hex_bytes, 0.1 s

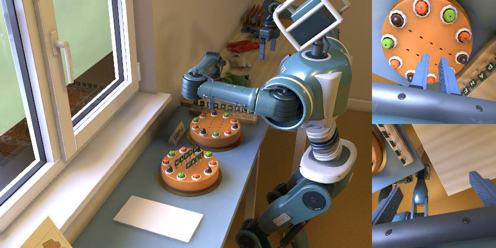R 360 766 1906, 0 100 0, 54 0 84, 110. L 100 919 1697, 0 100 0, 2 0 100, 17. Base. Camera 1070, -1 51 86, 100 1 0

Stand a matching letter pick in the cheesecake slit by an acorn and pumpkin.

800800800800800800000800800800800800800D7681F7D3767
